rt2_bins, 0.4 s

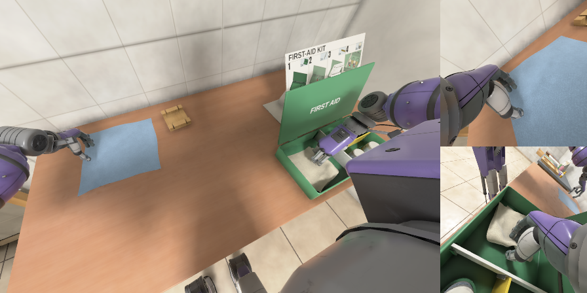R 251 -509 25, -1 -11 -99, -1 99 -11, 31, tips 15 24 125, 23 70 125, 6 70 125, -10 40 66. L 643 274 42, -1 0 -100, -100 8 1, 50, tips 15 -14 125, 24 -79 126, 6 -79 126, -10 -40 66. Base. Head -25 55. Camera 135 -31 544, 52 -24 -82, -42 -91 0

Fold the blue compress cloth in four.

0 129 129 164 102 127 128 160 128 124 128 128 132 128 128 131 128 128 128 128 128 128 113 128 128 128 123 128 128 128 128 128 128 128 128 128 128 128 128 128 128 128 128 128
